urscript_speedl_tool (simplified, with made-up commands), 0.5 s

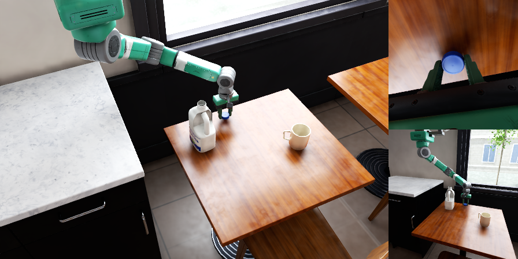R 112 1191 1238, 0 100 0, -93 0 -37, 41. Base. Camera 1969, -2 72 69, 100 3 0

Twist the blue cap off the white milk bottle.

speedl(in_tool([0.000, 0.000, 0.016, -0.01, 0.00, 0.00]), a=5)
rq_move(184)
set_base([0.000, 0.000, 0.000])
